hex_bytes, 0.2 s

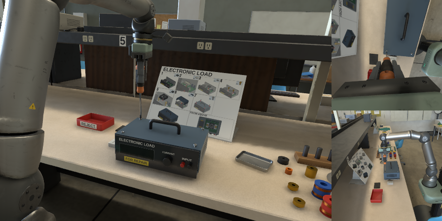R -78 131 780, 0 100 1, -14 1 -99, 31. Base. Camera 388, 2 30 95, 100 -6 0

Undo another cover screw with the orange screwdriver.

8067EA7FF7FD7FF258CD6800800800
